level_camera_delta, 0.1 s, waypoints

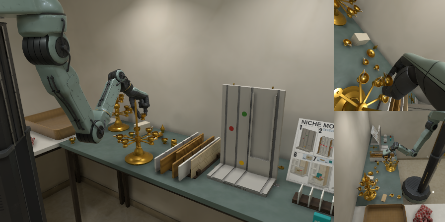R -152 443 1422, 24 96 -16, 58 -1 82, 19, tips 20 30 149, 20 82 150, 8 54 76, -13 52 68. Base. Camera 1484, -1 29 96, 100 3 0

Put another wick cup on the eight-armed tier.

R409547491502465504485t501512497i501489497m500499500r500500500 B500500500
